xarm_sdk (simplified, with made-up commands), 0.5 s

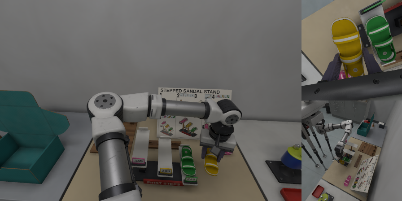R 613 -232 168, -1 -1 -100, 26 96 -1, 46. Base. Camera 259 1 671, 83 1 -56, 2 -100 0
arm.set_servo_cartesian([612.5, -231.8, 167.9, -179.4, -0.5, 164.7])
arm.set_gripper_position(358)
base.move(0.0, 0.0, 0.0)

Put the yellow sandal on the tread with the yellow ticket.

arm.set_servo_cartesian([640.3, -118.8, 201.9, -180.1, -0.4, 171.9])
arm.set_gripper_position(349)
